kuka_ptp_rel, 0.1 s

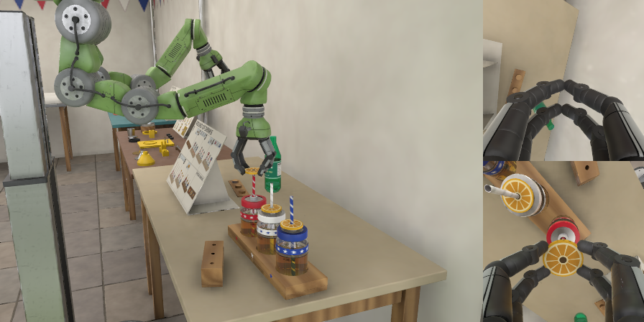R joints 19 -10 71 49 126 141 -34, 493 -334 223, 0 1 -100, -78 63 1, 35, tips 19 -26 146, 18 25 146, -18 25 146, -18 -26 146. L joints 11 2 63 74 125 139 -51, 602 308 416, 51 13 -85, 83 21 52, 0, tips 18 7 146, 18 -6 146, -18 -9 146, -18 4 146. Torso joints 840. Base. Camera 93 -1397 543, 31 92 -25, 94 -33 -1

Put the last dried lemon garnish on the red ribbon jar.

R: PTP_REL {A1 -0.10, A2 -0.12, A3 -0.17, A4 0.20, A5 0.13, A6 -0.18, A7 0.23}
R: GRIP(20.4)
